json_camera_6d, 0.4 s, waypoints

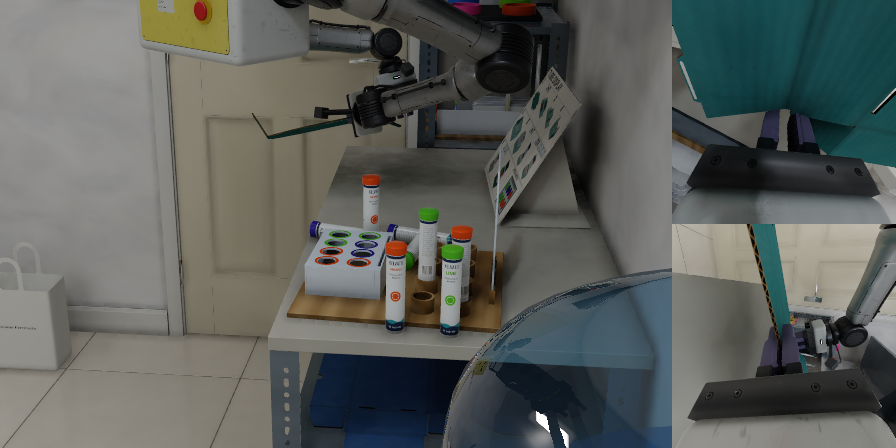R 46 -242 2104, -21 -2 98, -21 -98 -6, 2. L 170 -276 2308, 28 96 8, -96 28 -6, 14. Base. Camera 1528, 0 -94 -34
{"right": {"position": [0.046, -0.242, 2.104], "rotation": [-0.955, 0.218, -0.202, -0.209, -0.976, -0.062], "gripper": 0.002}, "left": {"position": [0.170, -0.276, 2.308], "rotation": [0.080, 0.059, -0.995, -0.958, 0.282, -0.060], "gripper": 0.014}, "base": [0.000, 0.000, 0.000]}

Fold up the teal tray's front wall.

{"right": {"position": [0.045, -0.241, 2.100], "rotation": [-0.955, 0.216, -0.203, -0.208, -0.976, -0.060], "gripper": 0.000}, "left": {"position": [0.171, -0.277, 2.312], "rotation": [-0.004, 0.092, -0.996, -0.962, 0.271, 0.029], "gripper": 0.013}, "base": [0.000, 0.000, 0.000]}
